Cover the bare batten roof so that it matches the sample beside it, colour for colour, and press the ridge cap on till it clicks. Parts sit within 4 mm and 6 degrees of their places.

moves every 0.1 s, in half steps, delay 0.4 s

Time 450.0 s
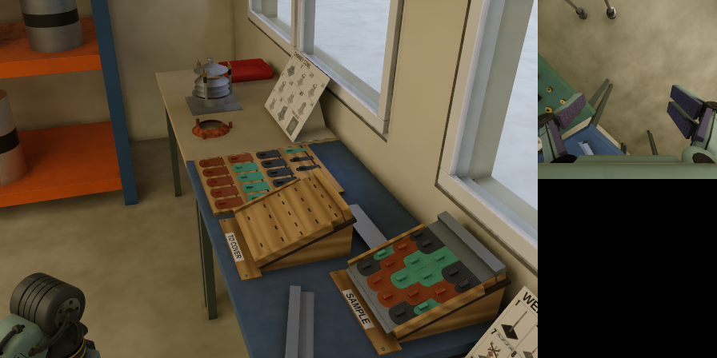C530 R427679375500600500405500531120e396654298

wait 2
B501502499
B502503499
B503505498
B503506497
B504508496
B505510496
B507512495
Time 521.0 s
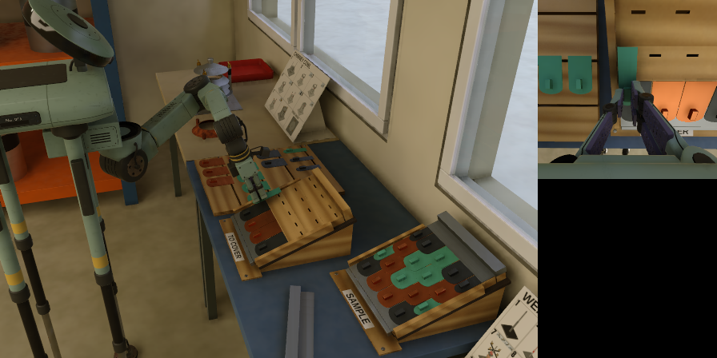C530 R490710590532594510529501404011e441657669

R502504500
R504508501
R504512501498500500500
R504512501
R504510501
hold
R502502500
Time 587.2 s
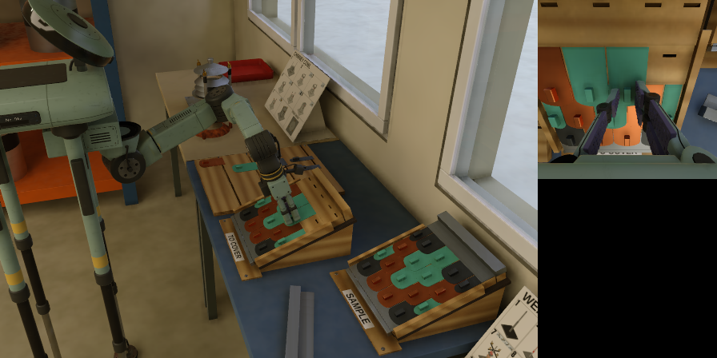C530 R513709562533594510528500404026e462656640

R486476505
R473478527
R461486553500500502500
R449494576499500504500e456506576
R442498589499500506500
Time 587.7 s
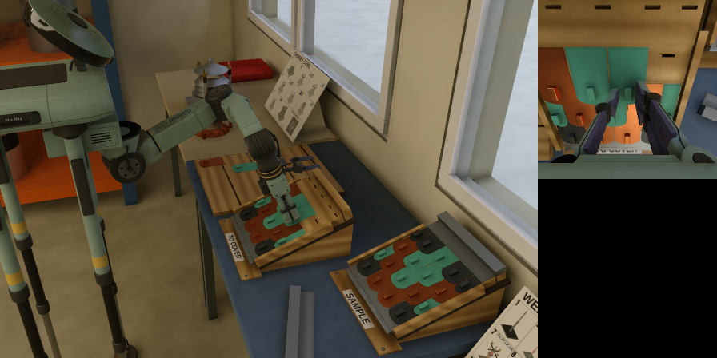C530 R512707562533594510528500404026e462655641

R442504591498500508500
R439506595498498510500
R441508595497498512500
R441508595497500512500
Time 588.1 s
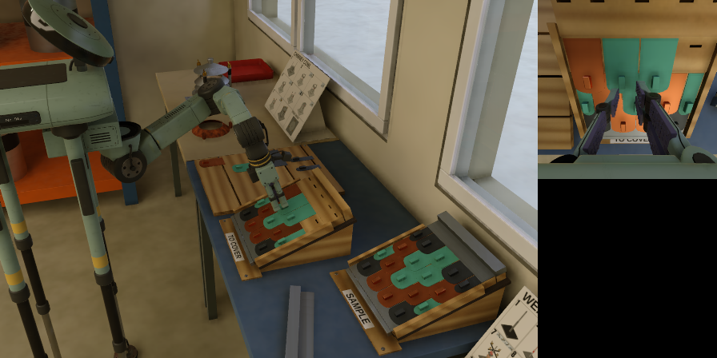C530 R502704577531595509528500404026e452654656

R444508592497500512500e421534568
R441510595497500512500e413540564
R441512595500500510500e408540559
R443512594500500510500e402532551
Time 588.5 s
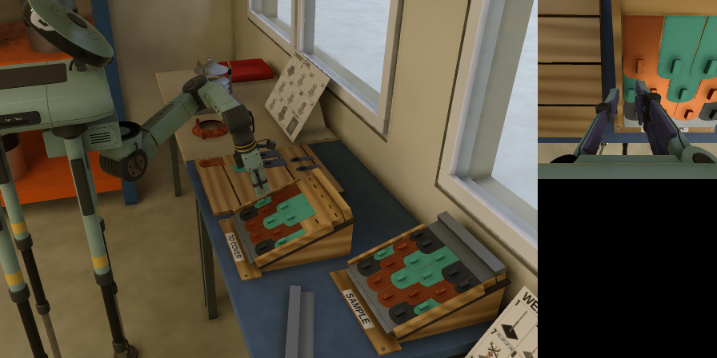C530 R489706597525597507529499404026e435659674

R443512594497500512500e386506539
R443512596497500512500e382504530
R441512595500500510500e388516523
R444514592498500510500e389506511
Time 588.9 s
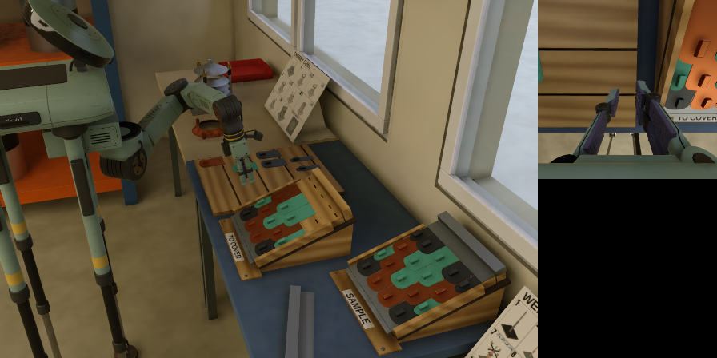C530 R477708618518598505528500404026e415667687

R443516596498500510500e386508504
R441514593498500510500e392502495
R444514592498500510500e400496487
R446516592500498510500e415504486
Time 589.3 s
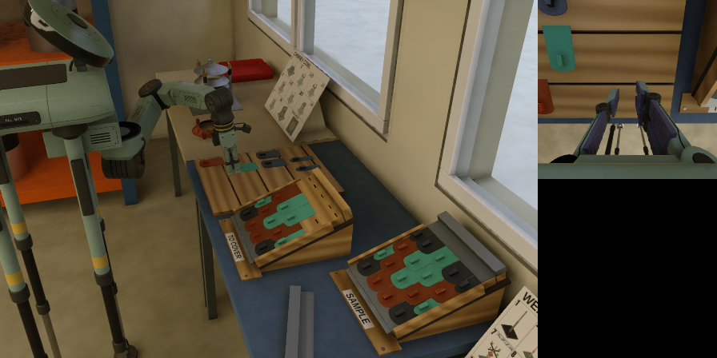C530 R466710636512599503528500404026e396669692

R446518592500498510500e420498481
R449518589498500508500e425490476
R453518579e437502479
R460518567501500502500
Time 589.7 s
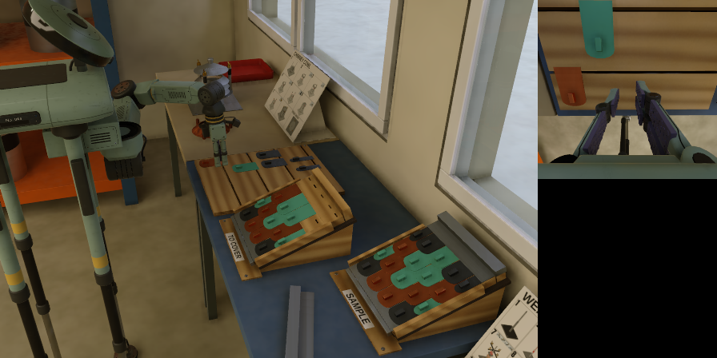C530 R452714659504600501529500404026e367670691

R467520554501500502500
R476520542
R486520525
R493518511
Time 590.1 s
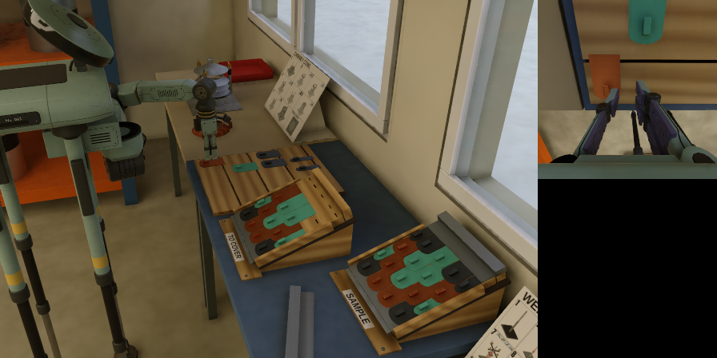C530 R442718676501600500529499404026e353671687

R500510502
R500504500
hold
hold
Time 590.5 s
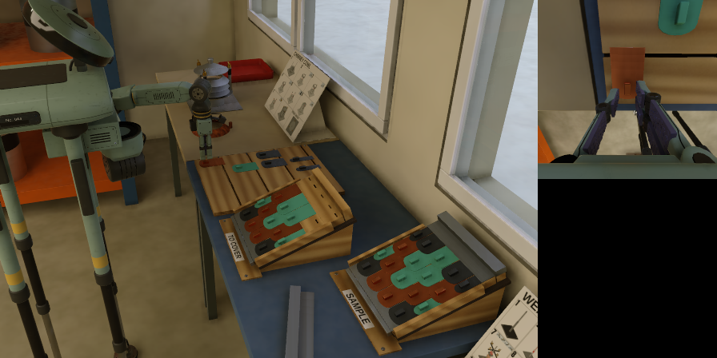C530 R438722682500600500529500404026e349674686

R500506498
R502514499
R502518499
R500518498
R500516500
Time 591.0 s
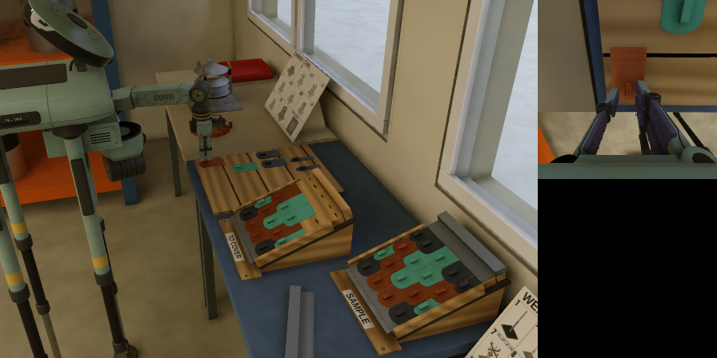C530 R438723682500600500529500404026e349675686

R500510500
R500506500
hold
hold
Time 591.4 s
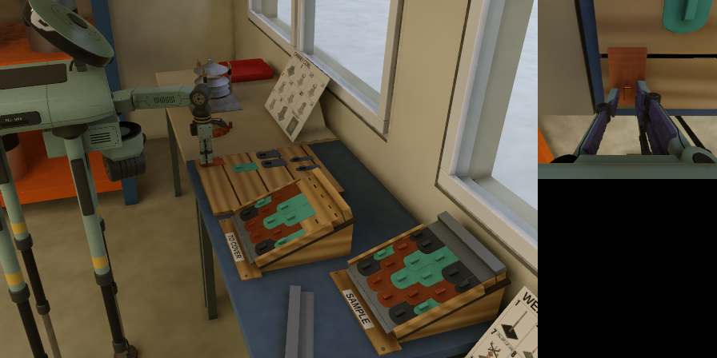C530 R438726682500600500529500404026e349676686

hold
R500498500500500500474
hold
hold
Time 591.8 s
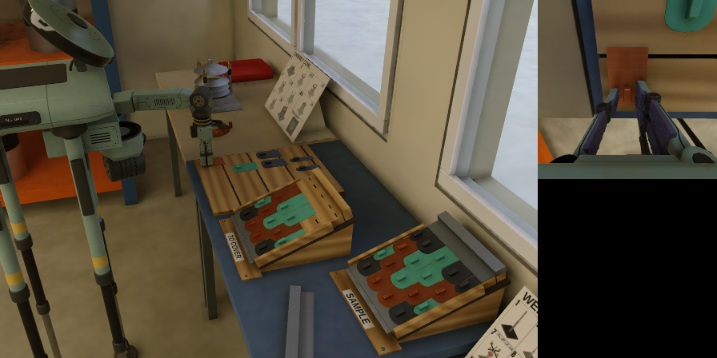C530 R438728682500600500529500404026e349677686

hold
hold
hold
hold
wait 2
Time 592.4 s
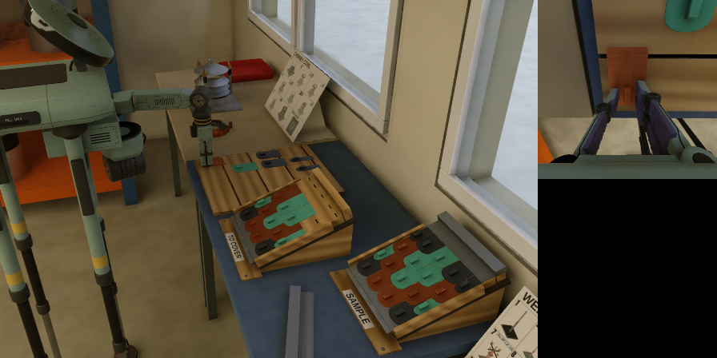C530 R438728682500600500529500404026e349677686

hold
R500492500
R500478500
R504462493
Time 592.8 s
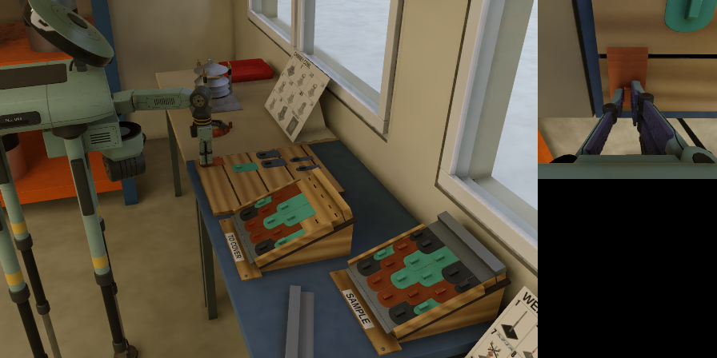C530 R438728682500600500529500404011e349677686

R511450480
R524450458
R538460433500500500500
R546470416500500498500
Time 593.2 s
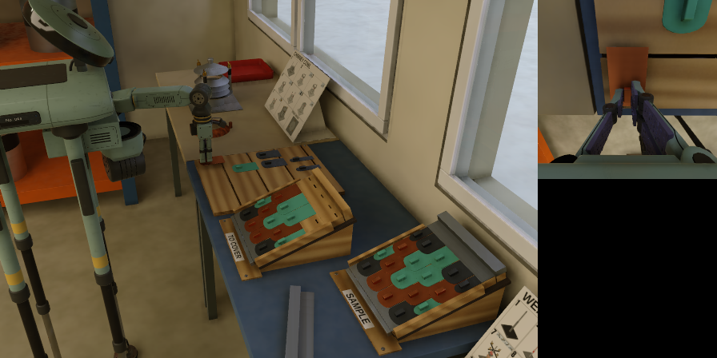C530 R439723682500600500529500404011e349675686

R550476409501500494500
R552480407500500492500
R554482408500500492500
R554482408500500492500
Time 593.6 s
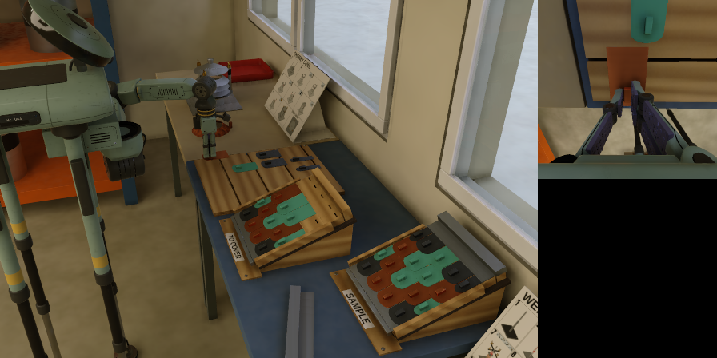C530 R446714668501600501529501404011e358667688

R553484406502500490500
R552486407502500490500e589472496
R552486407500500490500e600498501
R554486408500500492500e610502495
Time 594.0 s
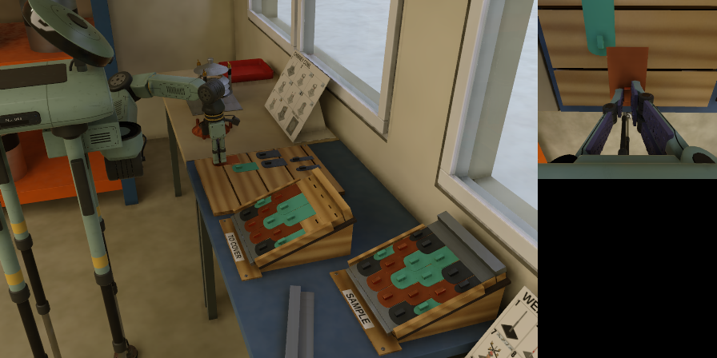C530 R456710651505600502529501404011e370661689

R554488408502500492500e618506488
R554488408502500490500e616502478
R552490407502502490500e616508470
R552490409502502490500e608496458
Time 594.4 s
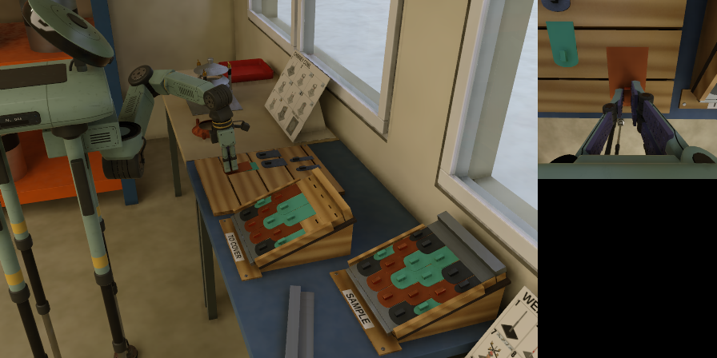C530 R467707630512599504529500404011e390655688

R552490407502500492500e599484447
R554490408500500490500e600498441
R555490406500500490500e595502436
R553492412502500490500e580486430
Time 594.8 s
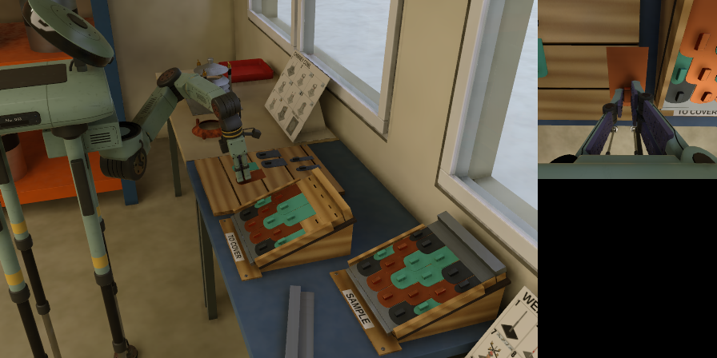C530 R480704607518598506528501404011e422655680

R553492412502500490500e579496426
R554492408502500490500e582512421
R554496408502500490500e571508416
R554496410502500492500
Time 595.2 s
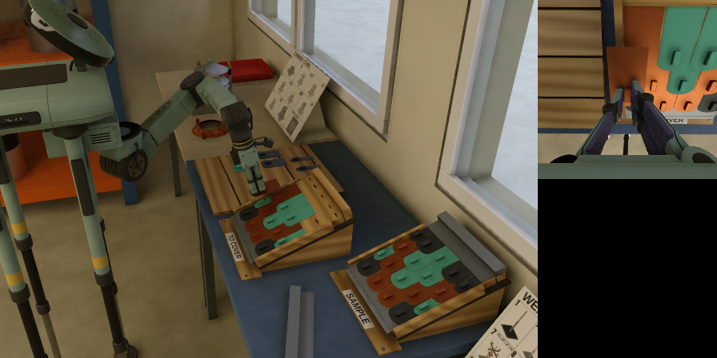C530 R491703587524597508529501404011e442653666

R553496412502502492500
R552498418
R547502429499500496500
R540504444499500496500
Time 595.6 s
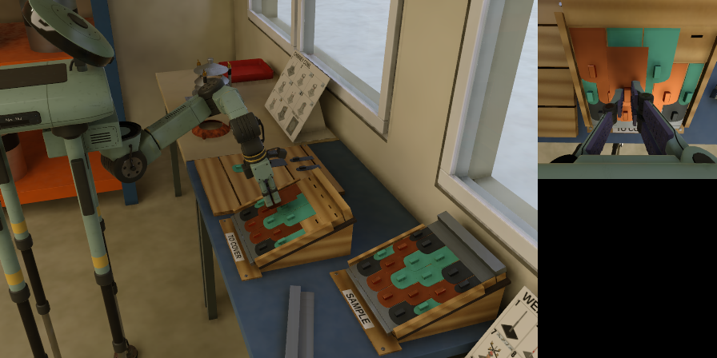C530 R503701567529595510529501404011e458653647

R533508456
R525512473
R517516490
R508514500
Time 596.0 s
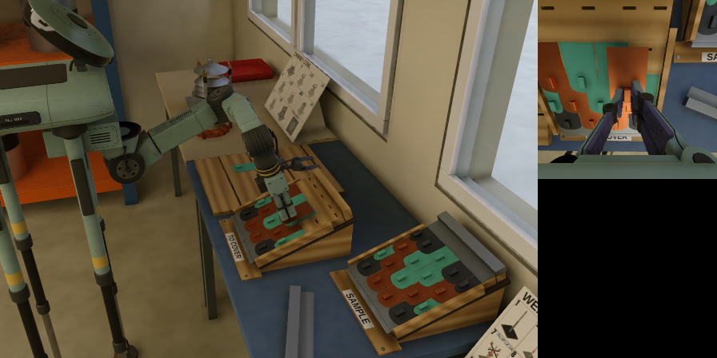C530 R512702551532594510529501404011e465653630

hold
hold
R500500500
hold
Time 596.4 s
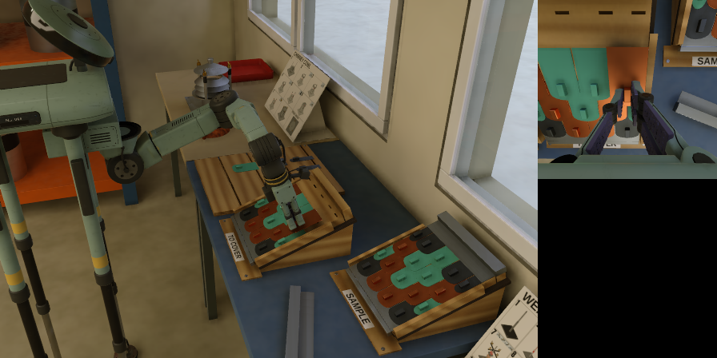C530 R516704547532594510529500404011e467654626

hold
R502504500
R504508501500500498500
R504512501
R503514503
R503514503
R504510501
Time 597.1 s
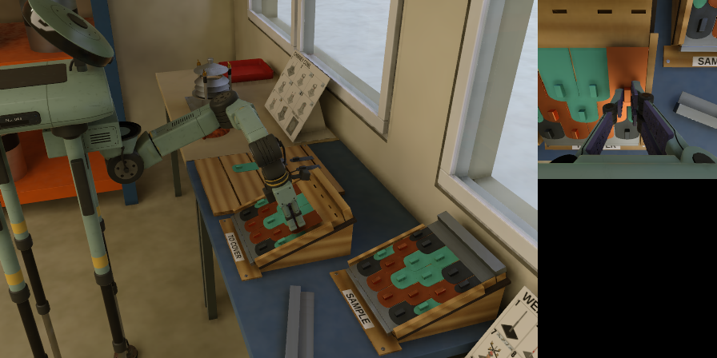C530 R516705547532594510529500404011e467655626

hold
hold
hold
R500500500500500500515
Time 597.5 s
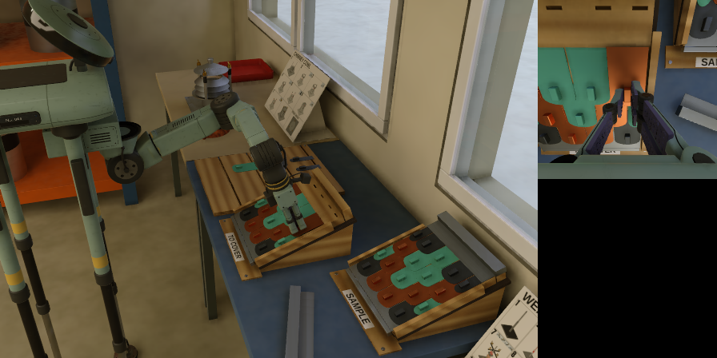C530 R517708547533594510529500404011e467656626

hold
hold
hold
hold
hold
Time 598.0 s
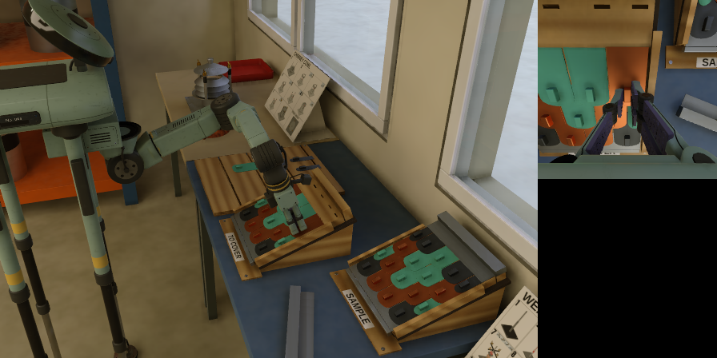C530 R517709547533594510529500404012e467656626

R498492500
R492480498
R486462505
R484444517
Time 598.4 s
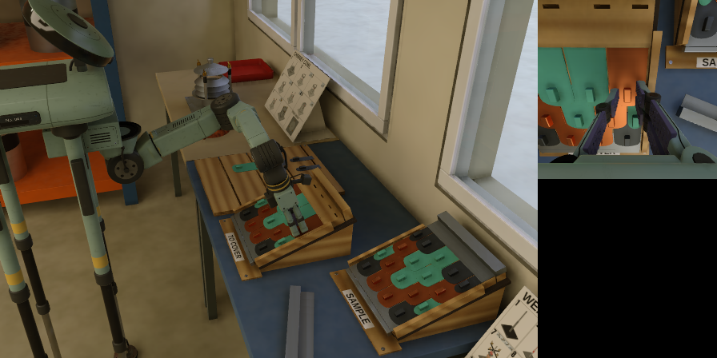C530 R517709547533594510529500404026e467656626

R486440542500500502500
R491448572499500506500
R496460596498500508500e469498573
R503474603498500508500
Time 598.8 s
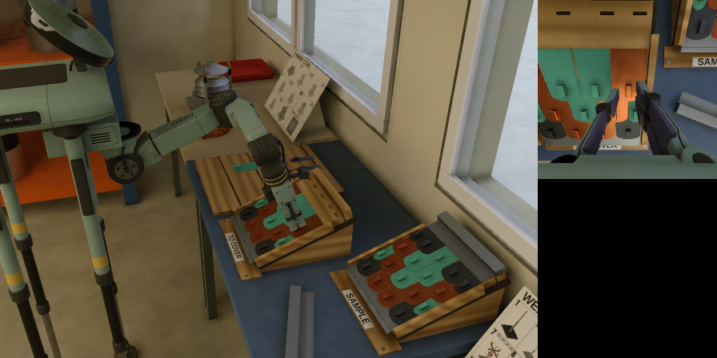C530 R515701549533594510528500404026e465652628

R508486609498500510500
R510494607498500510500
R512500608498498510500
R510504605498498510500
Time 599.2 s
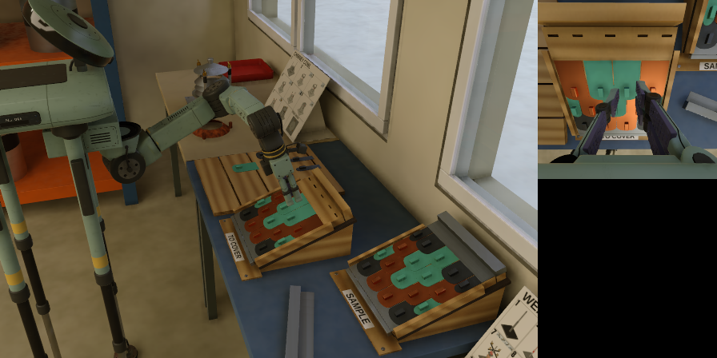C530 R514692567529595508528500404026e458651643

R512506608498500510500
R512510606500500510500
R514514608500500510500e472524543
R516516608498500510500e474528539
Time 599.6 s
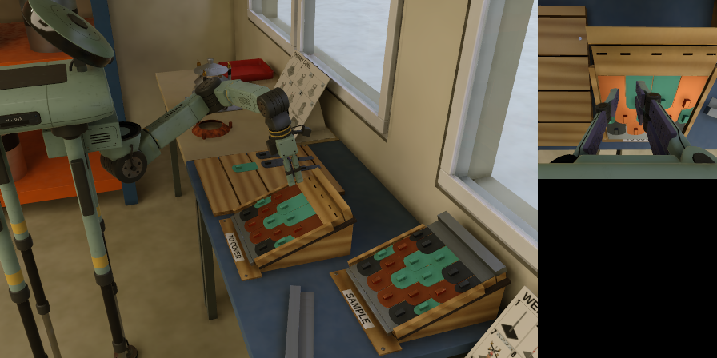C530 R517691591522597506529499404026e451654657

R516518608498500508500e475526535
R514522606498500508500
R515526604498500510500
R517528603498498510500
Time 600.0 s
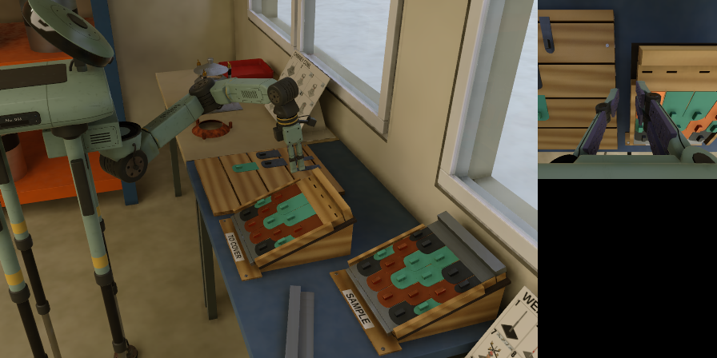C530 R519693611516599505528500404026e446658665

R516530600498498508500e487506513
R514534598498500508500e488496507
R514538598500500508500
R517544596501500506500
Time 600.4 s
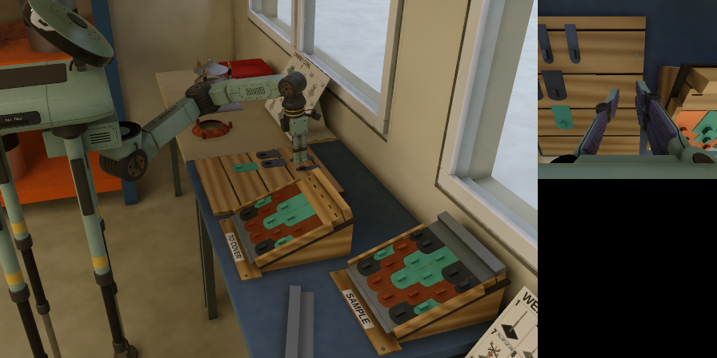C530 R523698634509600502528500404026e441663672

R514546581499500504500
R511550568499500504500
R509548547
R507546530
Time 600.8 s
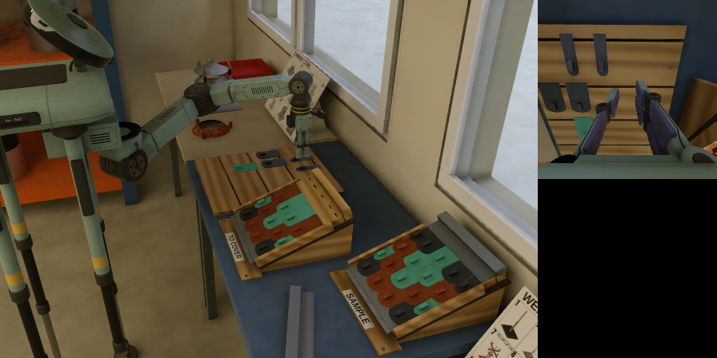C530 R527706656502600501529500404026e439665674

R504538517
R502530509
R500518502
R500508498
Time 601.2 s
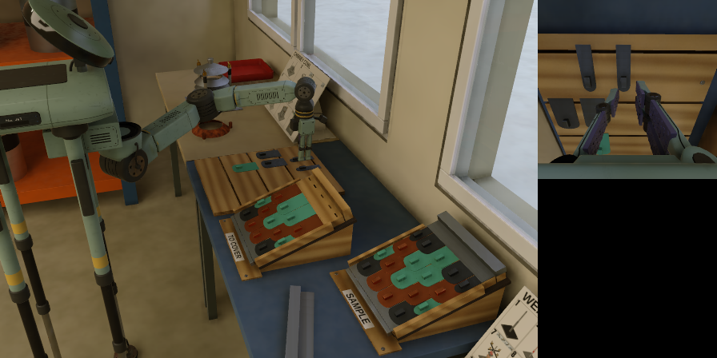C530 R529717670499600499529500404026e440671674

R500502498
hold
hold
R500506498
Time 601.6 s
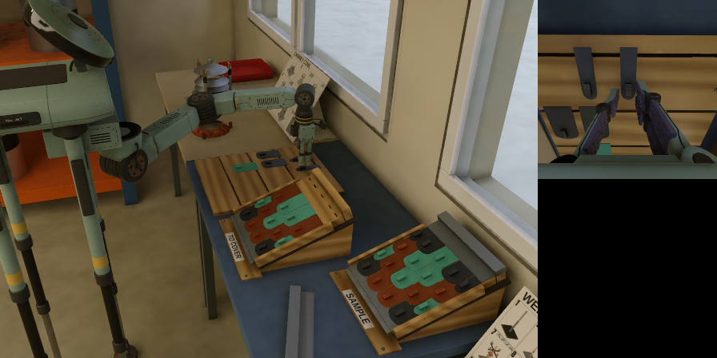C530 R529722671500600500529500404026e440674675

R503512497
R502518499
R500520500
R498516500
R500510500
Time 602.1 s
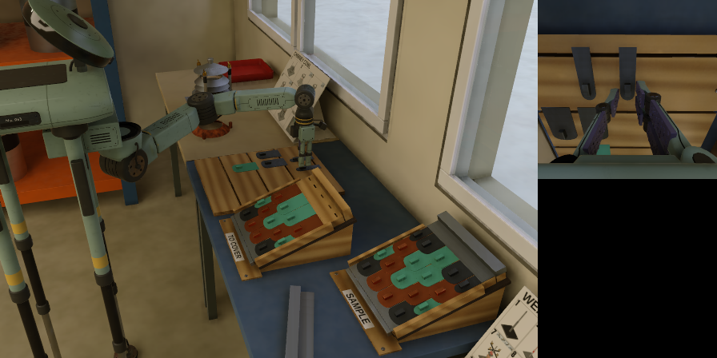C530 R530724671500600500529500404026e440675675

hold
hold
R500500500
hold
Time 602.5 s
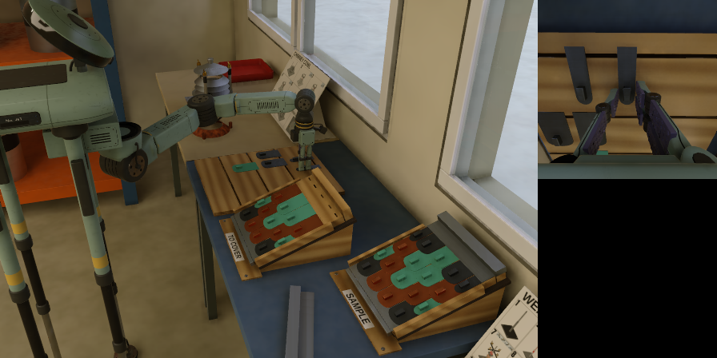C530 R530727671500600500529500404026e440676676

R500500500500500500474
hold
hold
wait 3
R500498500
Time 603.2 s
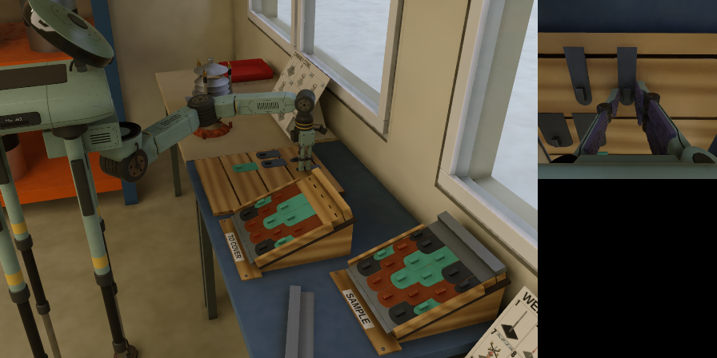C530 R530727671500600500529500404021e440676676

R500486500
R500472498
R496454489
R491442475
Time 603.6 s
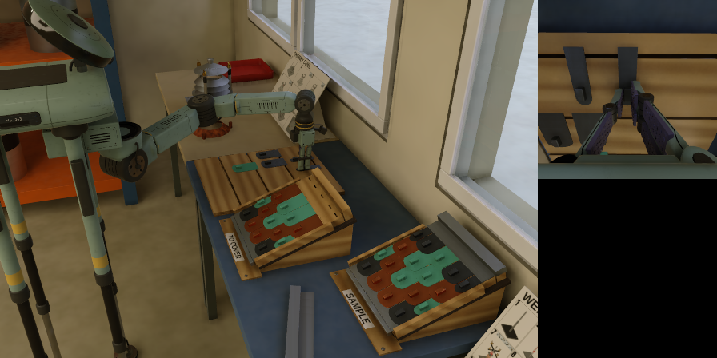C530 R530727671500600500529500404011e440676676

R485440449501500496500
R478444425501500494500
R475448412502500490500
R476452410503500486500
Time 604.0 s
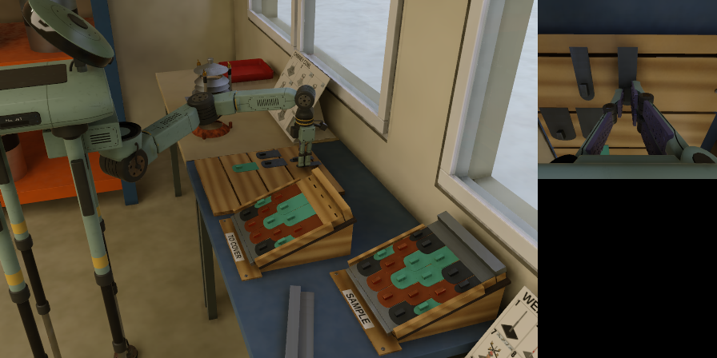C530 R529722670500600500529500404011e440674675

R476456408503500486500
R477456406503500486500
R477460406503500486500e497480495
R477464404504500484500e502478490
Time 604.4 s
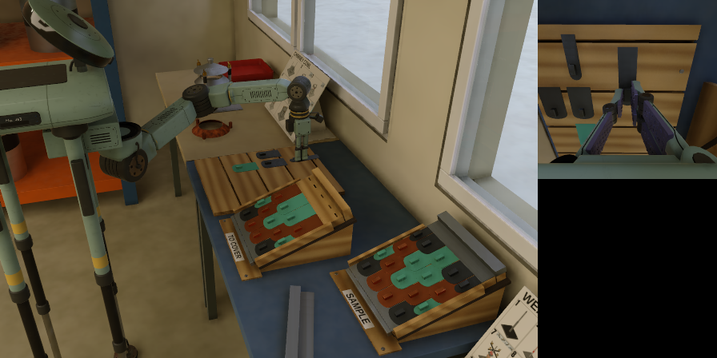C530 R525709655505600502529500404011e436667676

R478466400504502484500
R478470400503502486500
R479476405503500486500
R483482406503500488500
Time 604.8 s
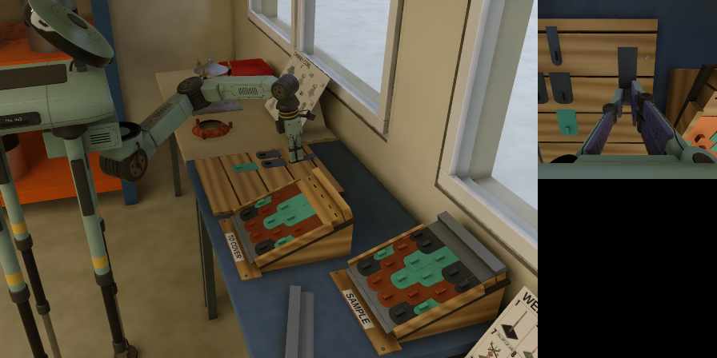C530 R520700635516598505529500404011e433661676

R487494415502500490500e534490469
R492508428501500494500e543518475
R501522453e537526482
R508532473e525522489
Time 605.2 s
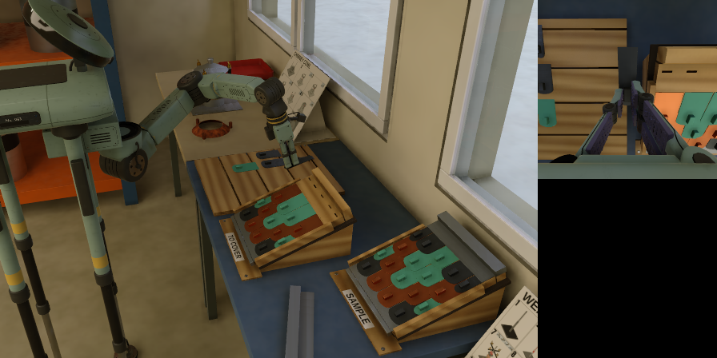C530 R514693611529595509528500404011e437652670

R509530490e513516497
R506522499
hold
hold
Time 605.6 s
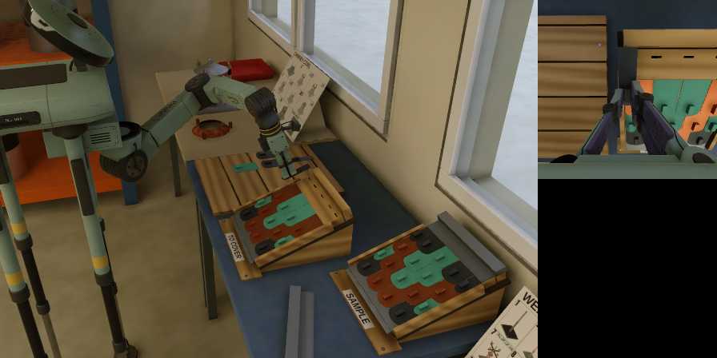C530 R513694598532594510528500404011e443655666

R500500500
hold
hold
hold
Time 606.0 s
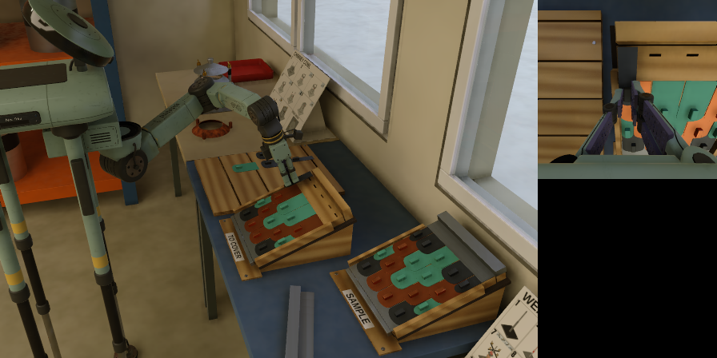C530 R514699597532594510528500404011e445657665

R502504500
R504508501
R505512503
R505514503
R504512501
R504510499
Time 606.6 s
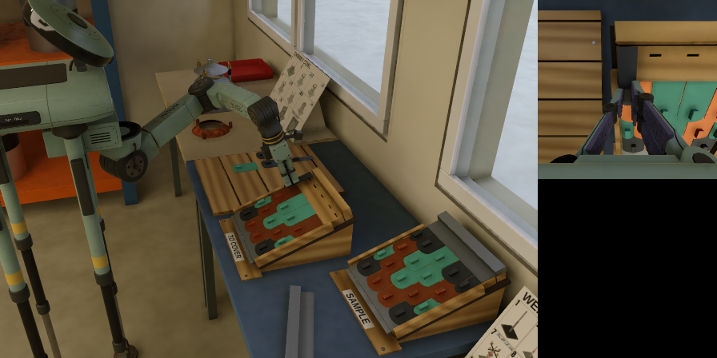C530 R514700597532594510528500404011e445658665

R502506500
hold
hold
hold
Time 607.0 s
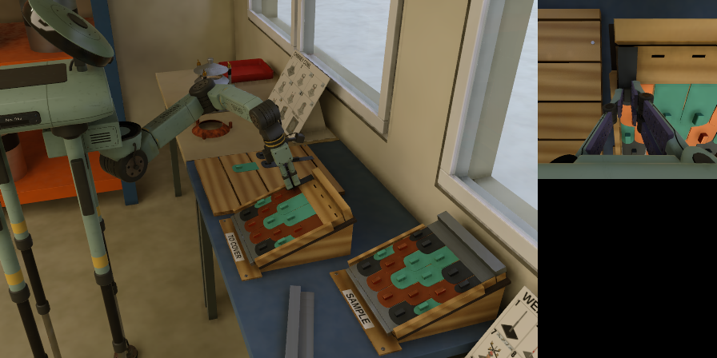C530 R515703598532594510528500404011e445659666

R500500500500500500515
hold
hold
hold
hold
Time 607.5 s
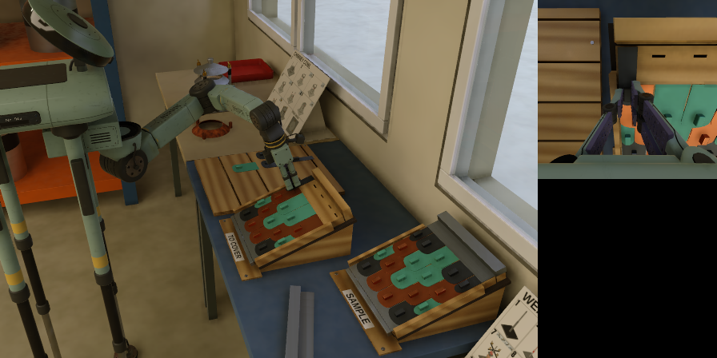C530 R516703598532594510528500404012e445659666

hold
R498492500
R494480499
R487474511
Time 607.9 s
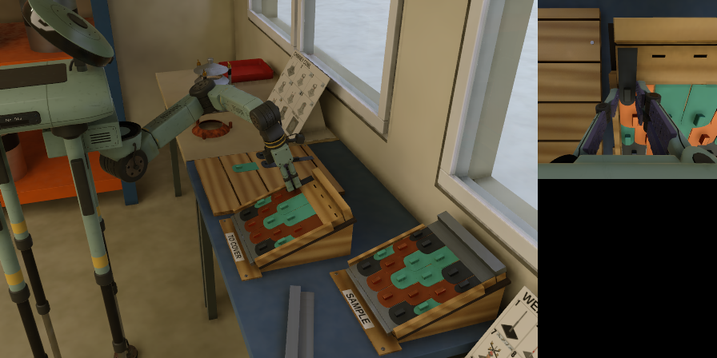C530 R516703598532594510528500404026e445659666

R479476538500498502500
R476488568499498506500
R476500587498500510500
R477512597497500512500
R476518601495500513500
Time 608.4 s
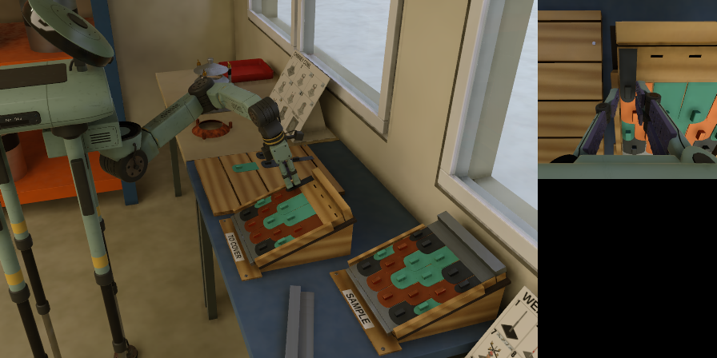C530 R513699600532594510528500404026e442657668

R478520602495500513500e449536542
R478524604497500514500
R480528602496500516500
R481528600496500516500
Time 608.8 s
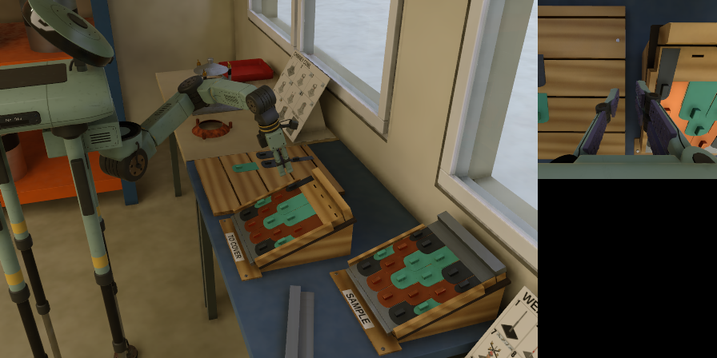C530 R509700619526596508529500404026e430662679

R481530600497500514500e457506519
R481530598497498514500e456492514
R482530596497498514500
R482532594497500514500
